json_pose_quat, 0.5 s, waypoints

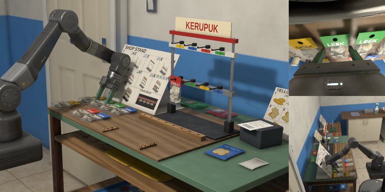R 576 45 30, -53 0 -85, -1 -100 1, 76. Base. Camera -591 -1712 617, 61 75 -26, 78 -63 1
{"arm": {"position": [0.576, 0.045, 0.030], "rotation": [0.002, 0.961, -0.004, -0.276], "gripper": 0.076}, "base": [0.000, 0.000, 0.000]}

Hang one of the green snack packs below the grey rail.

{"arm": {"position": [0.575, 0.045, 0.029], "gripper": 0.060}}
